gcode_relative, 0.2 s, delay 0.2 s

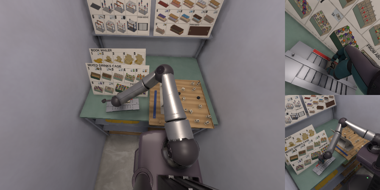R 450 370 40, 1 0 -100, 99 10 1, 9, tips 16 30 124, 16 63 125, 6 45 63, -10 43 55, -22 42 51. Base. Head 3 57. Camera 12 159 842, 54 2 -84, 5 -100 0

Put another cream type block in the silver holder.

G91 G1 X0.0 Y0.0 Z0.0 A0.0 B0.0 C0.0 S12.6
M100 (thumb) -0.6 -7.0 1.1
M100 (index) -0.5 7.5 1.2
